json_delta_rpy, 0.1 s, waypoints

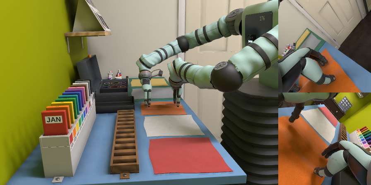R 508 -148 26, 0 0 -100, 11 99 0, 38, tips 13 14 105, 17 64 105, 4 66 105. L 372 -132 26, 1 0 -100, 11 99 0, 37, tips 13 -14 104, 18 -63 105, 4 -65 105. Base. Camera 596 888 345, -4 -97 -25, -100 5 -3

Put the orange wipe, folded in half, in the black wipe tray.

{"right": {"position": {"x": 0.0, "y": 0.0, "z": -2.0}, "grip": 0.51, "thumb": {"thumb_x": -0.5, "thumb_y": -1.6, "thumb_z": 0.4}, "index": {"index_x": 0.0, "index_y": 2.3, "index_z": 0.5}, "middle": {"middle_x": 0.0, "middle_y": 0.6, "middle_z": 0.5}}, "left": {"position": {"x": 0.5, "y": 0.0, "z": -1.8}, "grip": 0.52, "thumb": {"thumb_x": 0.0, "thumb_y": 2.0, "thumb_z": 0.0}, "index": {"index_x": 0.0, "index_y": -2.3, "index_z": 0.5}, "middle": {"middle_x": 0.0, "middle_y": -1.2, "middle_z": 0.5}}, "base": {"forward": -0.4, "left": -0.2, "turn_left": 0.0}}
